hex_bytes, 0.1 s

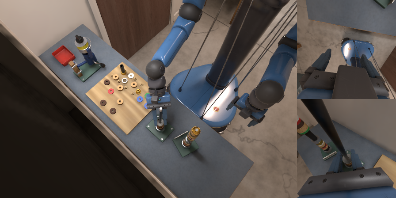R 15 774 224, 8 67 -74, -100 0 -10, 29. L 350 767 248, 0 100 0, -72 0 70, 94. Base. Camera 892, -4 92 39, 100 5 0

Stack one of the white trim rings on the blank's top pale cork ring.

7EC80080F800800800B61800800800800800800000800800800
